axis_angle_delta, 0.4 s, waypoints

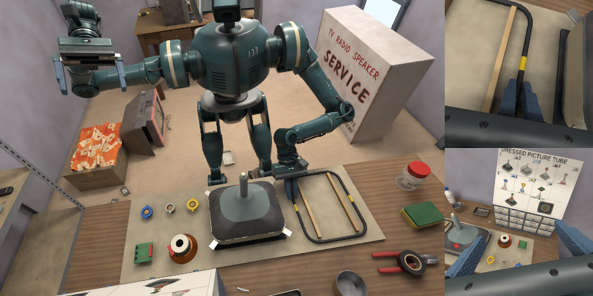R 356 -364 480, 88 13 -45, 30 -90 31, 110. L 482 122 25, 62 1 -79, 0 -100 -1, 10. Base. Camera 841 -110 760, -65 2 -76, 14 99 -9

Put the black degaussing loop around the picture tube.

right position: 0.0 0.0 0.0
left position: 0.1 0.1 0.5; rotation: 0.58 0.77 0.25 0.4; gripper: 0.0
base: 0.0 0.0 0.0
